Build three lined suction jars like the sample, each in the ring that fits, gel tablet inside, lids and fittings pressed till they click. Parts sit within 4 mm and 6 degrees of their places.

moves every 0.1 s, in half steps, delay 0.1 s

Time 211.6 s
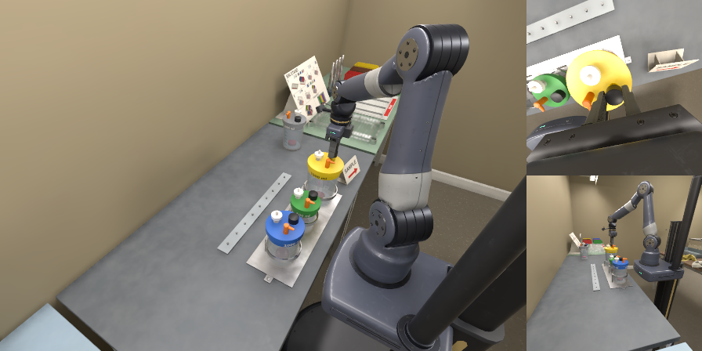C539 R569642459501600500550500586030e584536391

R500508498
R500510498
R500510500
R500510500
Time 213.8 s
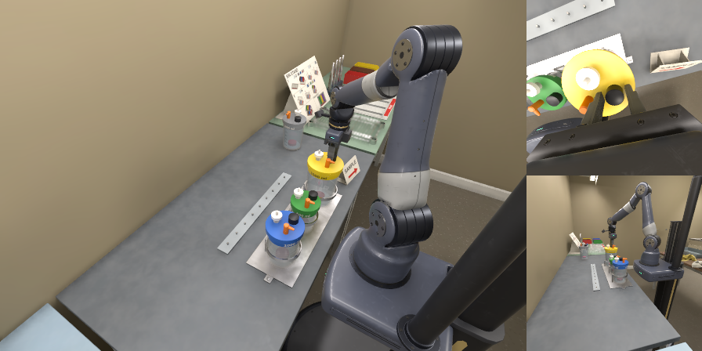C539 R569647459501600499550501586040e583537395

R500484498
R500454498
R503424496
R509402493
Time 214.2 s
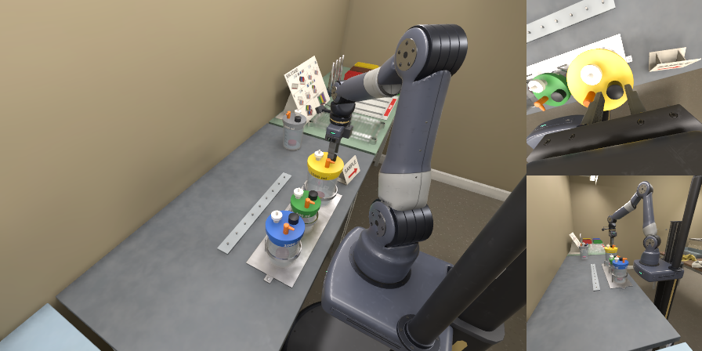C539 R569640459501600499550501586040e583536392

R520406487500500500540
R534434482500500500540
R534464482500500500540
R518486489500500500540
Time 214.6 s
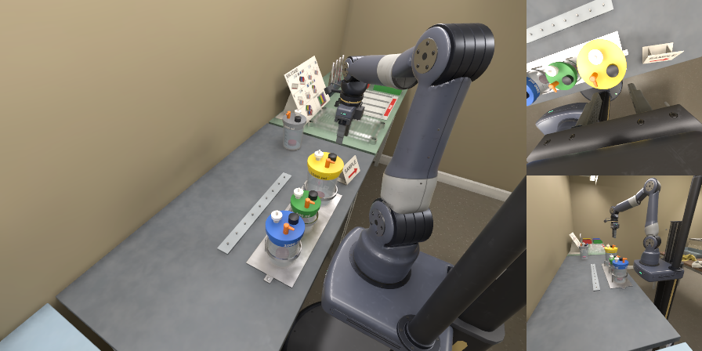C539 R574623456501600499551500586056e586533381

R505496497500500500540
R500500500498500500540
R500500500500500500532
hold
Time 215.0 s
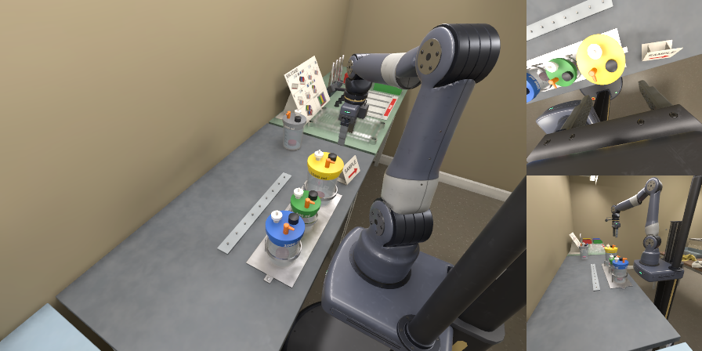C539 R576622455501600499550501586092e587533378

R500500500
hold
hold
hold
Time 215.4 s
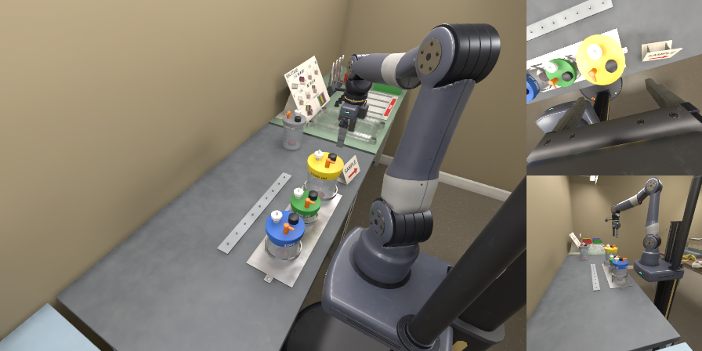C539 R576623455500600499550501586110e587533378

hold
hold
hold
hold
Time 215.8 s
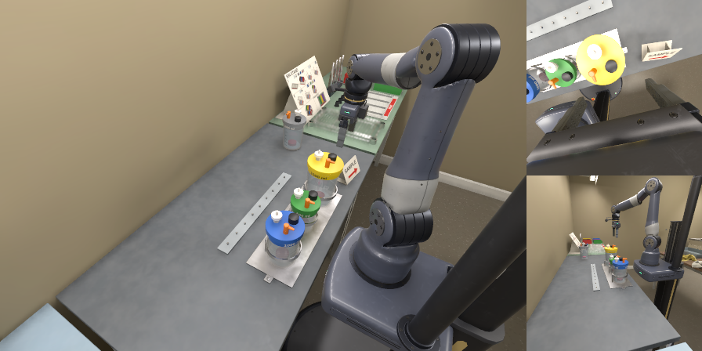C539 R576623455500600499550501586110e587533378

hold
hold
hold
hold
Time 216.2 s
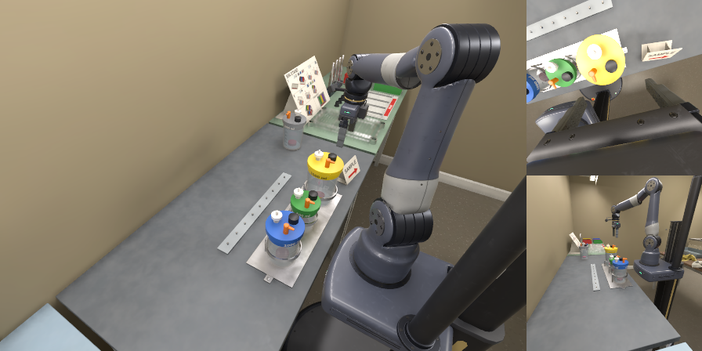C539 R576623455500600499550501586110e587533378

done
